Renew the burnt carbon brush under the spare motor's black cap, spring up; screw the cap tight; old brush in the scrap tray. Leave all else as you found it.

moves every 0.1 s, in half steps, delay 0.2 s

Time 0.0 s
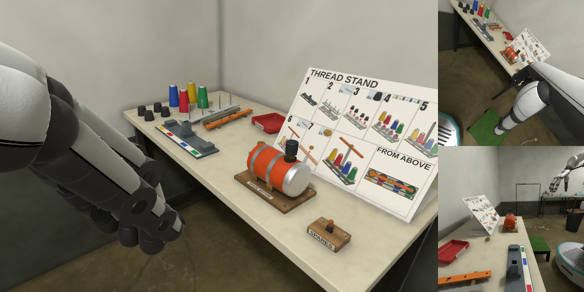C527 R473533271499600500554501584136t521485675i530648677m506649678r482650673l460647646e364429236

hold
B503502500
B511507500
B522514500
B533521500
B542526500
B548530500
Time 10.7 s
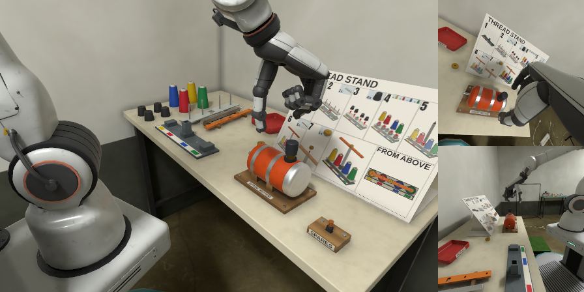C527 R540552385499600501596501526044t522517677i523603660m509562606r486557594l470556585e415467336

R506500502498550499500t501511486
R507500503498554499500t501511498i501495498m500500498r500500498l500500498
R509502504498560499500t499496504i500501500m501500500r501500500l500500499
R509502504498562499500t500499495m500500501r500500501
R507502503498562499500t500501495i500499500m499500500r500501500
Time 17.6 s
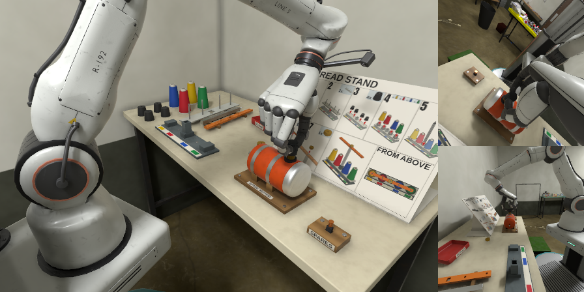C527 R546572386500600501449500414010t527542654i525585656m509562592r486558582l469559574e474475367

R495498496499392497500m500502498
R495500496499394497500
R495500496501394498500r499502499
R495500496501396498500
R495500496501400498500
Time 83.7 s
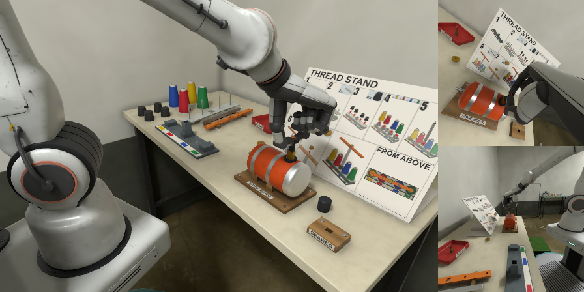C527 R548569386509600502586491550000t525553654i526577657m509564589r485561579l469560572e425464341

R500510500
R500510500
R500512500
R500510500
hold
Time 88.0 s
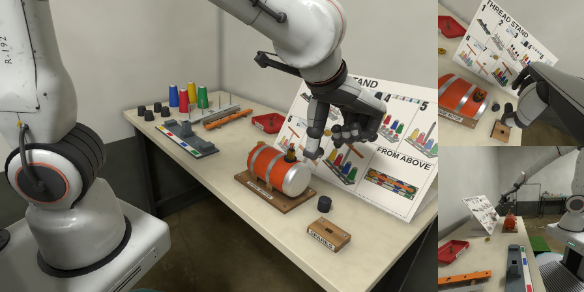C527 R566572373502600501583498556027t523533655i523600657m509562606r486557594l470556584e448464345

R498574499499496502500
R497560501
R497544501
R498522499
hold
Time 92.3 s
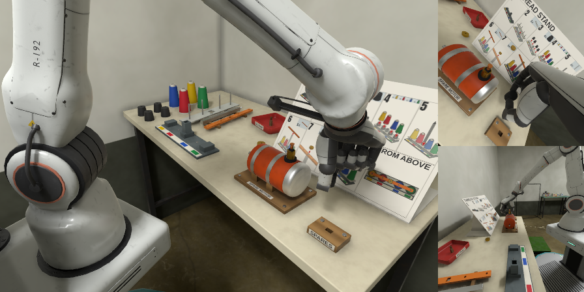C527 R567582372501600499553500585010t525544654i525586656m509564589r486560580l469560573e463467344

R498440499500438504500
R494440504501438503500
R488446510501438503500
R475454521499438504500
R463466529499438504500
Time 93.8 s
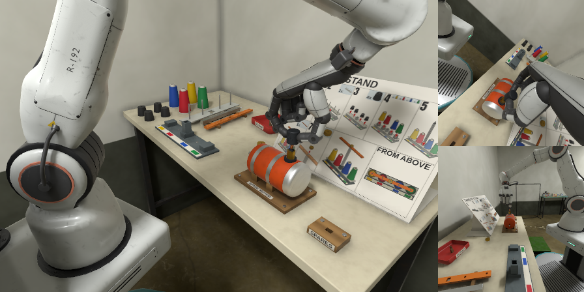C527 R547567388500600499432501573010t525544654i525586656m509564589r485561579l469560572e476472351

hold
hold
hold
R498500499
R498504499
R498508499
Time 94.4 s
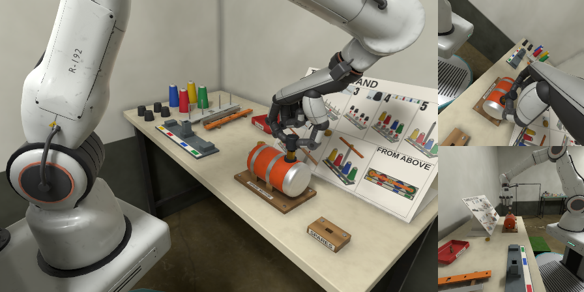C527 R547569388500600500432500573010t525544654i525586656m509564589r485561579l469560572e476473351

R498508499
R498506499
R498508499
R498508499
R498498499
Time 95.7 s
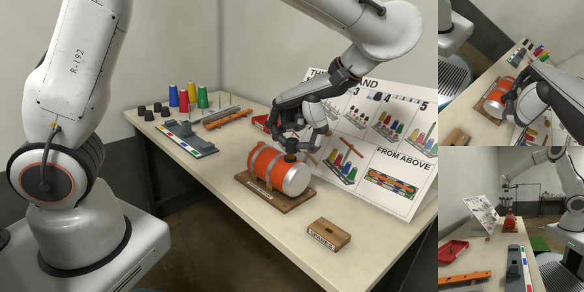C527 R547571388500600499435500576011t524543654i525586656m509564589r485561579l469560572e476473351

R499498497501552498500
R499498497501574498500
R499500497503592499500
R497498497503598497500
R497498497501596496500
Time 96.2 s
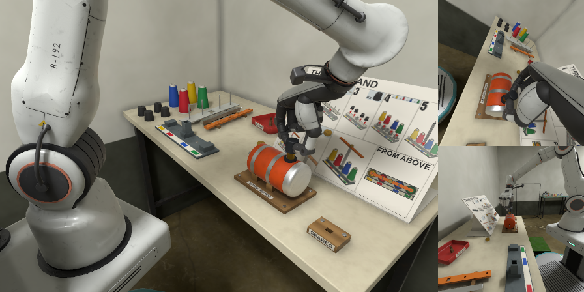C527 R548572387498600499488501599011t524543654i525586656m509564589r485561579l469560572e462467347

R497498497500586496500
R497498497500572496500
R497500497501566496500
R496498499501558496500
R496498499500544496500
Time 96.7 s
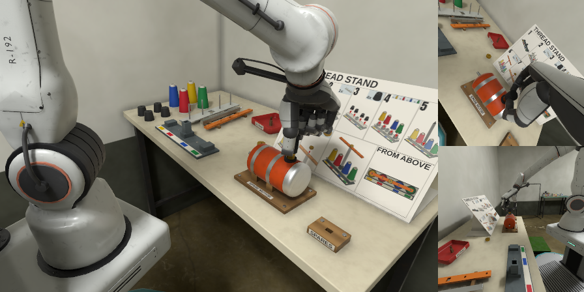C527 R548572387498600500560501580011t524543654i525586656m509564589r485561579l469560572e439463345

R496500499499536497500
R496500499498534499500
R496500499499536497500
R496500499499536497500
R496500499500532500500
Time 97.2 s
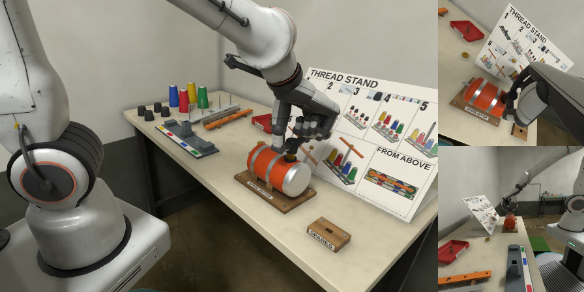C527 R547572386499600500586501551010t524544654i525587656m509564589r485561579l469560572e430464343

R496500499500532500500
R496500499498532499500
R496500499498532499500
R496500499500532500500
R496500499500532500500
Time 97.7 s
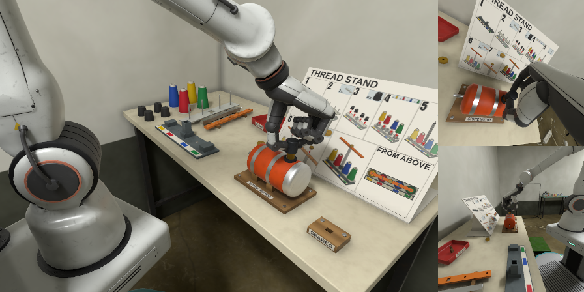C527 R547572386499600500597501523010t524544654i525587656m509564589r485561579l469560572e428464341

R496500500498536499500
R496500500498542499500
R496500499498548499500
R496500499500550500500
R496500499500560500500
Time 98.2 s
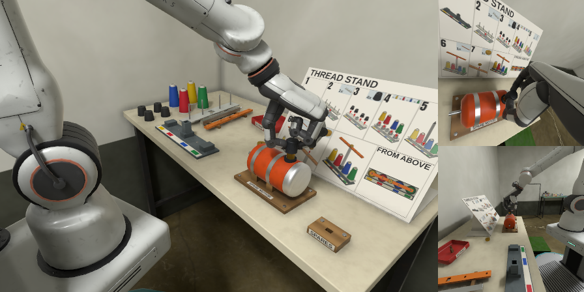C527 R547572386500600500599500486010t525544654i525587656m509564589r485561579l469560572e430464341

R496500499497578501500
R496500500497594501500
R497500501499600502500
R497500501499602502500
R497500501499602504500
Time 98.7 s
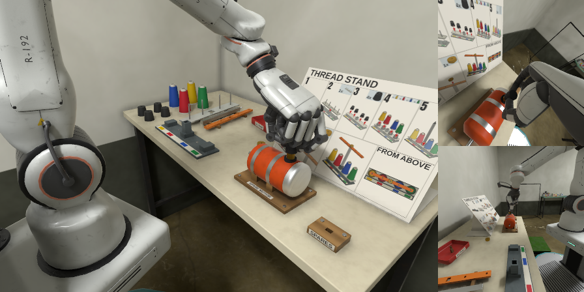C527 R546572386501600501562500421011t525543654i525586656m509564589r485561579l469560572e446464351

R497500501499602504500
R497500501501600503500
R497500503501602503500
R499500502501600503500
R499500502501602503500
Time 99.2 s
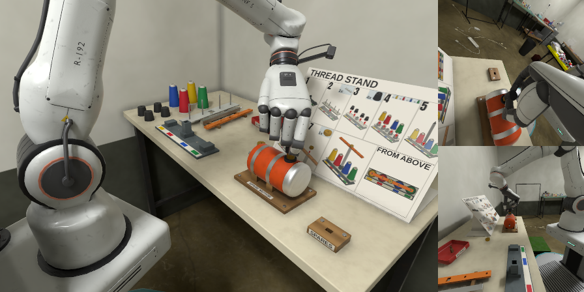C527 R546572387501600500470500405011t525543654i525586656m509564589r485561579l469560572e469472366

R499498502504602501500
R500496500504604501500
R500494500504600501500
R500494500504586501500
R500494500504546500500t501509497
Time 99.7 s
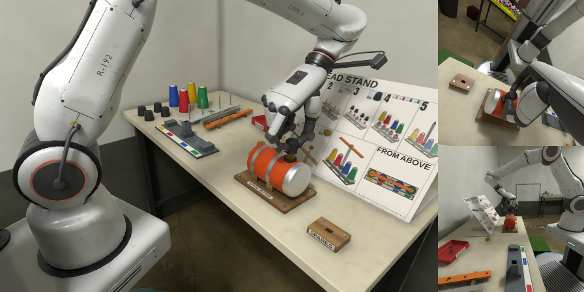C527 R546572388500600499404500472011t525543654i525586656m509564589r485561579l469560572e484479364

R498494499503512499500
hold
hold
R498498499500500500500
hold
hold
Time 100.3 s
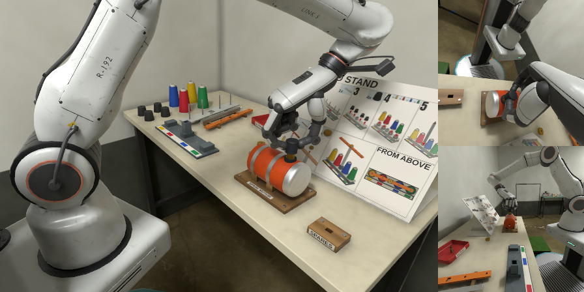C527 R546572388500600500400500492011t524543655i525586656m509564589r485561579l469560572e485479362

hold
R498498499
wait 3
R498496499500496500500t501507497i501494497
R498494499503490499500t500503499i500498499
R496494499501482498500t500499500i500501500r501500500l499500500
R497496497501470498500i500501500
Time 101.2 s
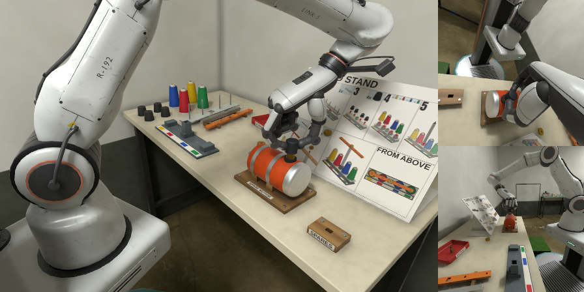C527 R546572388499600500401499490011t525543654i525586656m509564589r485561579l469560572e485479362

R496498499500440500500t500498500i500501500
R496500499498410499500t500498499i500502499r499500500l501500500
R496500499498398499500t499495499i499506499m500499502r499499501l501499501
R497498497496394499500t499496500i499506500m500499508r499500505l501500502
R498498495496396499500t499499500m500497511r500498505l501498504
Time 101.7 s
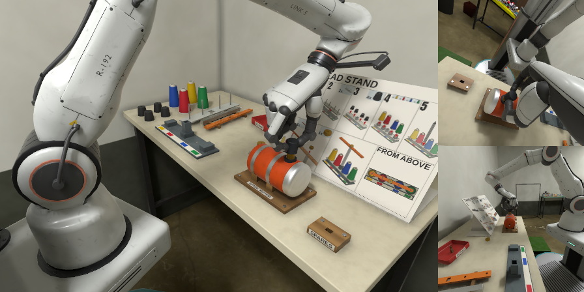C527 R546572387500600501421501439015t525540654i525589656m509564589r486561579l468560572e479477367

R497498497498394499500m500498511r500497510l502497508
R500498496499394497500t500502500m500500508l501498505
R500498496499396497500m500501505r500501505
R499498497499396497500m500501503r500500503l500500502
R501498498499394497500r500500503
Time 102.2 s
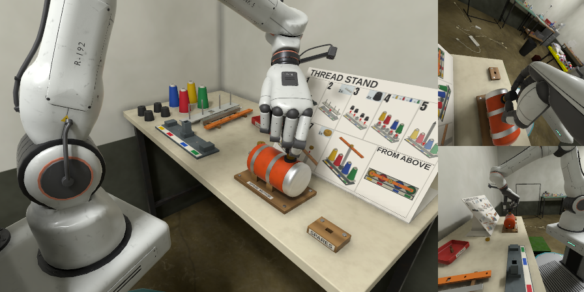C527 R546572386499600501509501400018t524538654i524595657m509561603r486557590l469556580e458467360

R501498498500398496500m500500501r500499502l501500502
R501500498501400496500r500499502l501500502
R498500499501412498500l501500502
R500498500501424498500
R500498500503430499500l500499502
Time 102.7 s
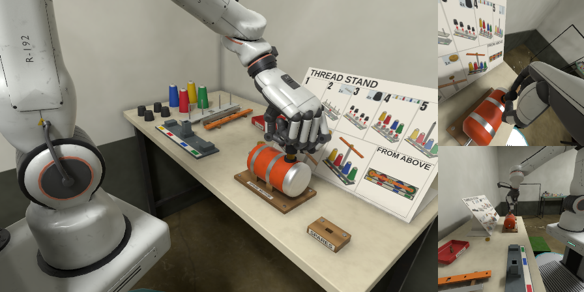C527 R547572386499600499588501452018t524539654i524595657m509562605r486557594l470556583e437463344

R501498498503444497500
R501498498503460497500
R500498500503468499500l501500500
R500498500503470499500
R502498501503468499500
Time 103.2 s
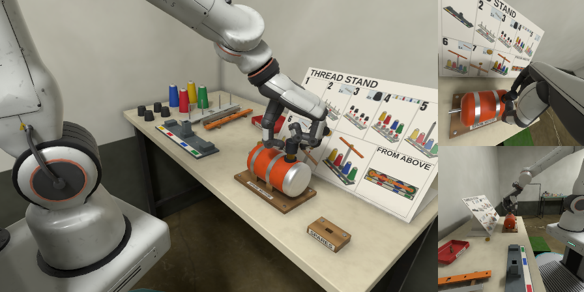C527 R547572386499600499600501504018t524539654i524595657m509562605r486557594l469555585e429464340

R503498499501468498500
R501500498500468500500
R500500500502470501500
R502500501502470501500
R501498498500468500500
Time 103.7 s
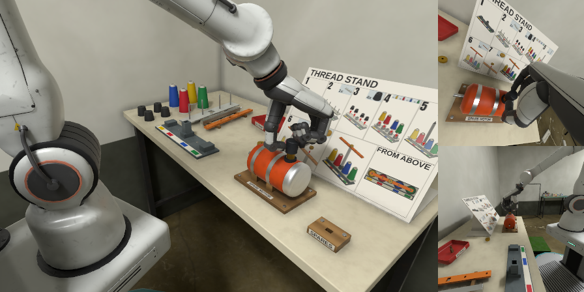C527 R547572386500600499594501534018t524539654i524595657m509562605r486557594l470555585e428464342

R500498500500468500500
R500500500502468501500
R500500500502468501500
R500500500502462501500
R499500502500452500500
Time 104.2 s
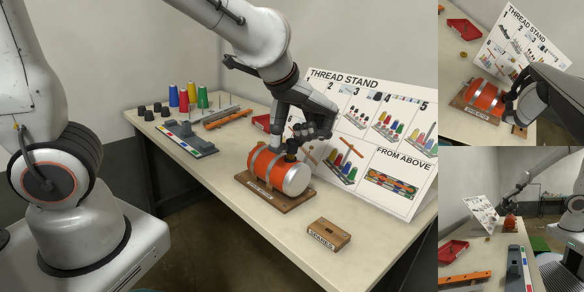C527 R547571386500600499578500563018t524539654i524595657m509562605r486557594l470555585e432463343

R502498501500446500500
R502500501500444500500
R500502500499434502500
R497502501499420502500
R499502502499408502500
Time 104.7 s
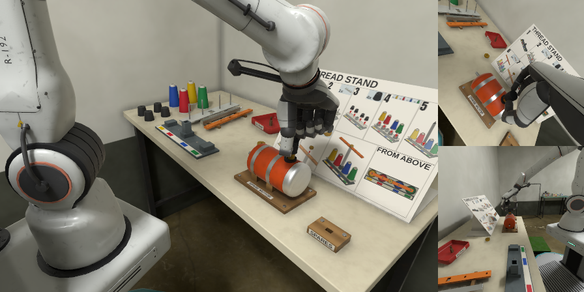C527 R548571387501600499543500590018t524539654i524595657m509562605r486557594l470555585e446464345

R499502502499400504500
R497502501498394506500
R496502499499394504500
R498502499497420503500
R500500500496462505500
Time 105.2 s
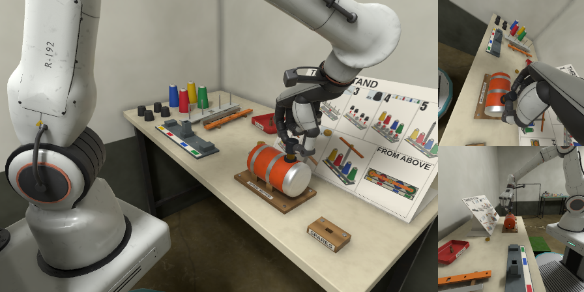C527 R547571388502600501454500589018t524539654i524595657m509562605r486557594l470555585e472470349

R498500499
hold
hold
hold
hold
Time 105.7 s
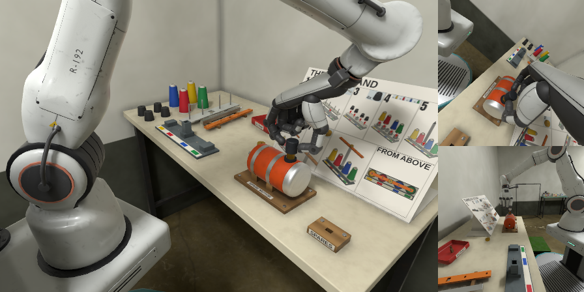C527 R547572388500600500432500574018t524539654i524595657m509562605r486557594l470555585e477473351

R497500497
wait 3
Rt501504500i501495500
R498498499500502500500
R498498499500504500500t500504500i500495500
R498498499500506500500t499499500i500495500
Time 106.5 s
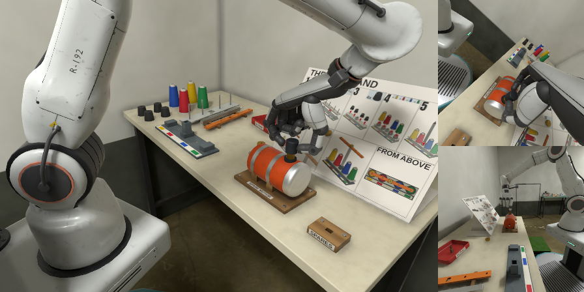C527 R547572387500600500432500574015t524541654i524593657m509562605r486557594l470555585e477473351

R498498499501508498500t499497500i500495500
R498498499501510498500t500497500i501495500
R498498499500516500500t500501500i500498499r500500499
R500500500500528500500t501506498i501495497m500500497r500501497l500501497
R501500498501560498500t501510497i501493496m500500495r500500496l501500496
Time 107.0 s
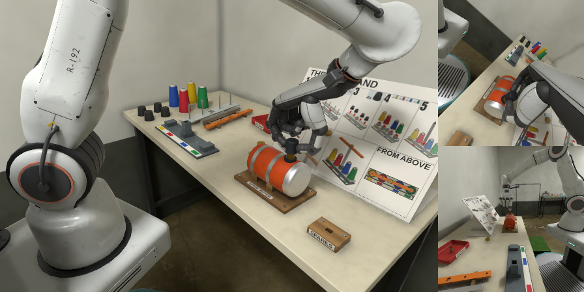C527 R547572388500600500439500579014t524539655i525587657m509562605r486557594l470555585e474472350

R501498496501588498500i501492496r500500496l501501496
R500496496503602499500t501509498i501492497m500500495r500500496l501501496
R500496496503600497500m500500496r500500496l501501496
R498496495501592496500m500500496r500501496
R498498495500582496500i502491496m500500496r500501496l500501497
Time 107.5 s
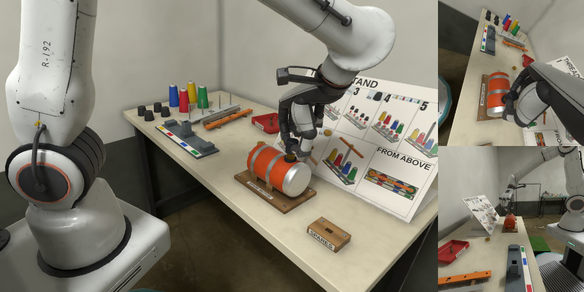C527 R547572387498600500504501600010t524543654i525587656m509562599r486557589l470557579e455465346

R498498495500572496500m500500496r500501496l500501497
R498498495501558496500t501507497m500500496r500501496l500501497
R497498497501546498500m500501496r499501496l500501497
R497498497499540497500
R497498497499540497500m500502498r499502498
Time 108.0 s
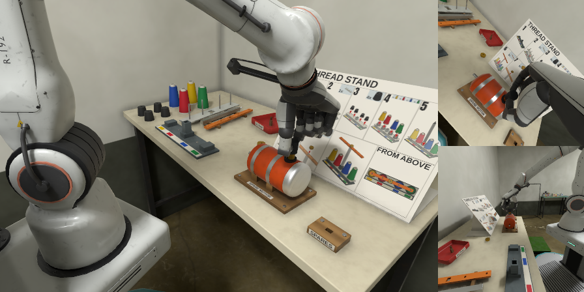C527 R547572387499600501567500575009t524544654i526587657m509562592r486558582l470558574e436463344

R497498497499540497500
R497498497498536499500
R497498497498532499500m500500499r500502499l500501499
R497498497499532497500
R497498497501532498500
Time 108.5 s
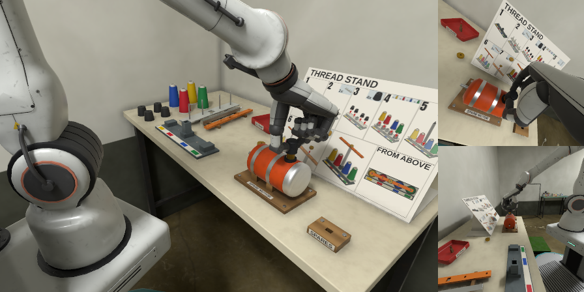C527 R547572386499600500589501545010t525544654i526587657m509564590r486560580l469559573e429464342

R497498497500530500500
R497498497498530499500
R497498497498532499500
R495498496500538500500
R495498496499540502500
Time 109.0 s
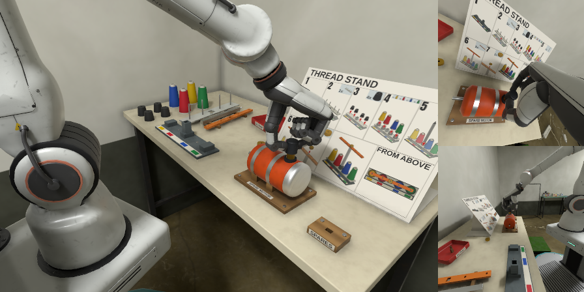C527 R547572386500600500599500517010t525544654i526587657m509564589r486561579l469560572e428464340

R497498497497542501500
R497498497498542499500
R495498496498548499500
R495498496499568502500
R495498496499586502500
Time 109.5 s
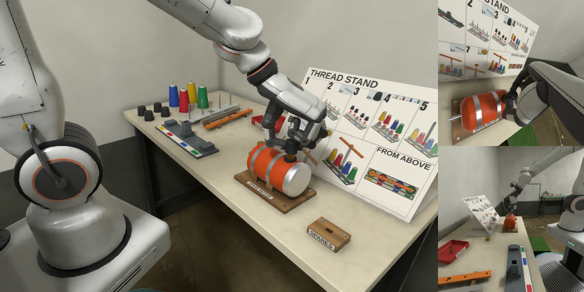C527 R547572386500600501598500478010t525544654i526587657m509564589r486561579l469560572e432464342

R494498498497598501500
R494498498497602501500
R496498499499602502500
R496498500499604502500
R496498500499604504500
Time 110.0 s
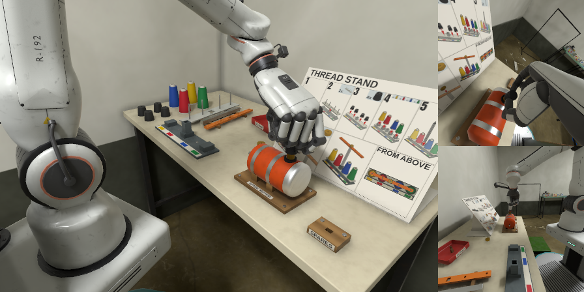C527 R546572386501600501546500411011t526543655i526586657m509564589r486561579l469560572e453466357

R496498500501602503500
R496498500501602503500
R496498500501604503500
R497498501501604503500
R497498501504604501500
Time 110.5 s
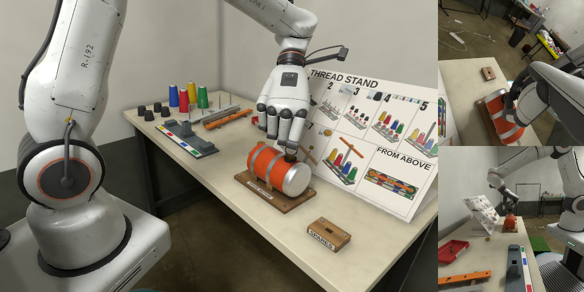C527 R546572387501600499450500413011t525543655i526586656m509564589r486561579l469560572e475475367

R498498499504602501500
R498496499504596501500
R498496499502560501500
hold
hold
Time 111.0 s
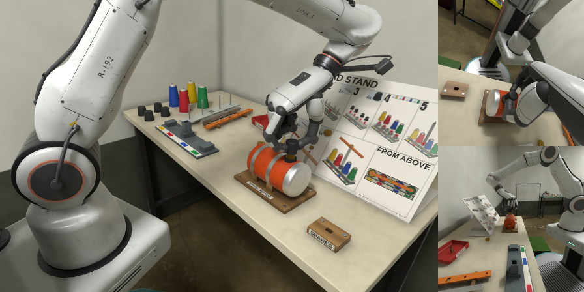C527 R546572387499600499401499489011t524543654i526586656m509564589r486561579l469560572e485480362

hold
R496496499503496499500t500504498i500496498
R496496499501490498500t500501500i500499500
R496498499500482500500t500499500i500501500
R498498499500470500500t500499500i500502500
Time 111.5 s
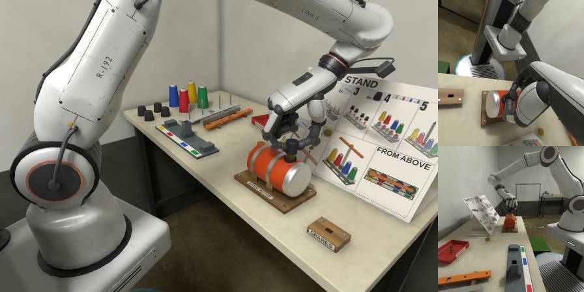C527 R546572387500600500401500490011t524542654i525586656m509564589r486561579l469560572e485479362

R496498499500440500500t500498499i500502499
R496498499499410497500t500497500i500503500
R496498499499396497500t499495500i499507500m500499506r500497504l501498504
R497498497496394499500t499497500i499506500m500499508r500496505l500499505
R498498495496394499500t499500500m500499508r500497509l502495506
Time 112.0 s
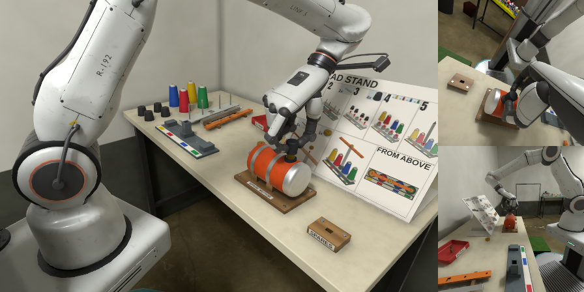C527 R546572387500600501421501439017t524539654i525589657m509564589r486561579l469560572e478477367

R497498497496394499500t500502500m500500509r500499506l501498507
R499498497498394499500m500500508l500500504
R500498496499394497500m500499507r500500503l500501504
R500498496499396497500r500500503
R501498498499394497500r500500503l501498503
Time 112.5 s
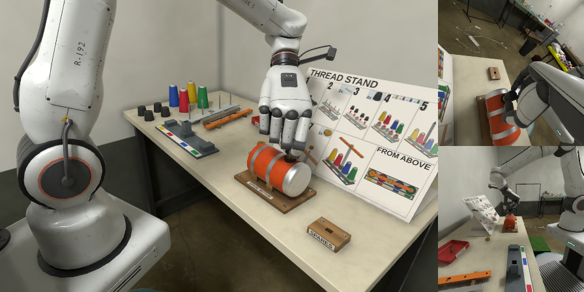C527 R546572386499600501509501400019t524538655i524595656m509562603r486557589l469557581e458467360

R500498500501398498500r500500503l501499502
R501498498501400496500
R501498498501408496500
R498498499501424496500
R500498500501430496500
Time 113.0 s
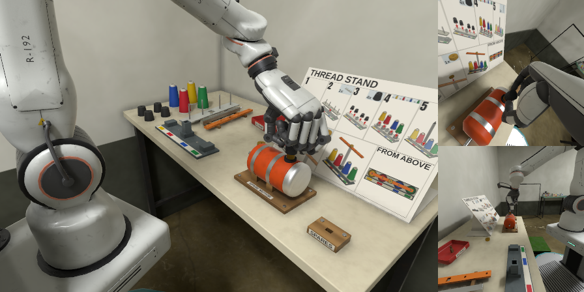C527 R547572386498600499587501452018t524538655i524595656m509561605r486557593l470556585e437463344

R500498500503444499500
R501498498503460499500
R500498500503468499500
R500498500501468498500
R502498501501468498500
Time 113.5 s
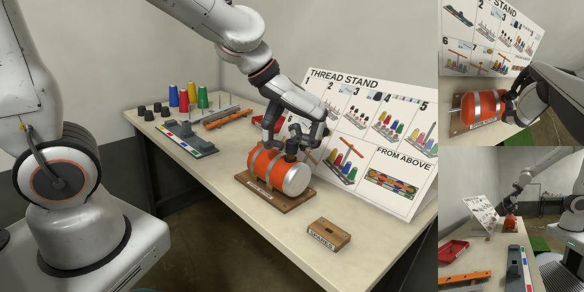C527 R547572386499600499600501503018t524538655i524595656m509561605r486557593l470556585e429464340

R503498499503468499500
R501498498503470499500
R500498500502470501500
R500500500500468500500
R502500501500468500500
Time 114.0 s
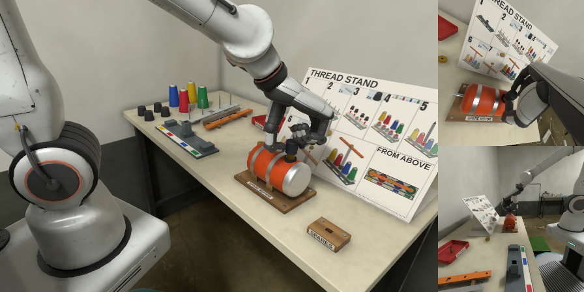C527 R547572386500600499594500533018t524538655i524595656m509561605r486557593l470556585e428464342

R500500500502470501500
R500500500502470501500
R500500500500468500500
R500500500500462500500
R500500500502452501500
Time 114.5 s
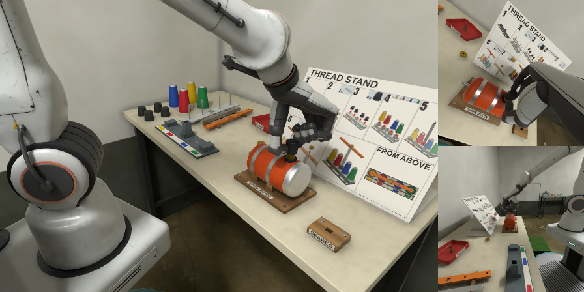C527 R547572386500600499580500560018t524538655i524595656m509561605r486557593l470556585e432463343

R502498501502448501500
R502500501500446500500
R499500502499434502500
R497500501499420502500
R500502500499410502500
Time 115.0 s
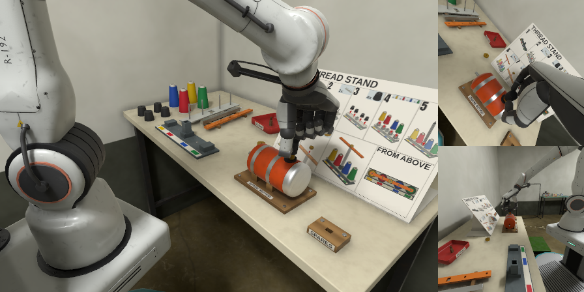C527 R547572387501600500544500590018t524538655i524595656m509561605r486557593l470556585e445464345

R497502501499400504500
R497502501499396504500
R497502501497394503500
R498502499497414503500
R498502499496458505500
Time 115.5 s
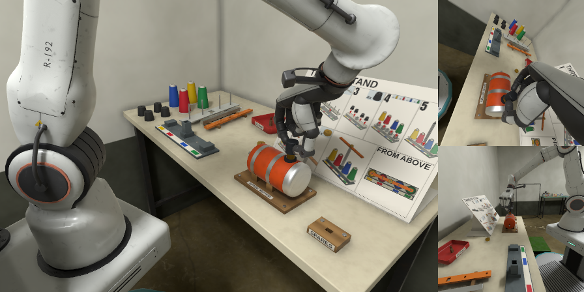C527 R547572387502600501455500589018t524538655i524595656m509561605r486557593l470556585e471470349

hold
hold
hold
R498500499500502500500t500505500i500495500
R498500499500504500500
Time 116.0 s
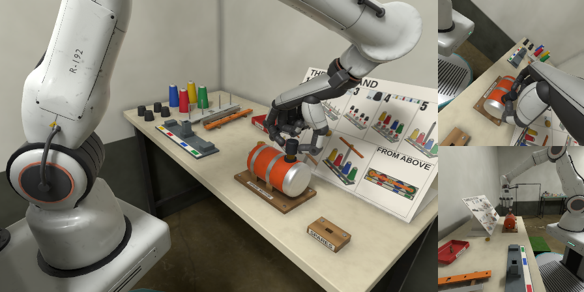C527 R547572387500600500432500573018t524538655i524595656m509561605r486557593l470556585e477473351

R498498499500506500500i500495500
R498498499500506500500t500497500i500495500
R498498499500506500500i500495500
R498498499500508500500i501495500
R499498497500516500500t500502499i500498499
